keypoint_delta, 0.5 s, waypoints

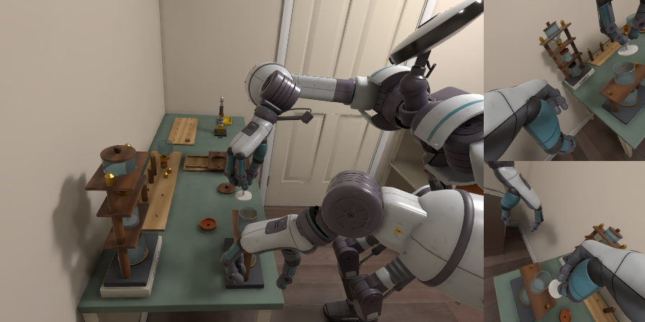R 41 422 651, 0 100 0, -77 1 -64, 1, tips 22 46 153, 33 67 154, 9 68 155. L 74 472 389, 0 100 0, 98 0 -19, 62, tips 21 -17 153, 34 -99 155, 9 -99 155. Base. Camera 679, 4 49 87, 100 -8 0

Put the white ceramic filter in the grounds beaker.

R520505458496501497504501503t499507498i499497499m500496498 L501510493502501496494500498t500500500i500500500 B500500500
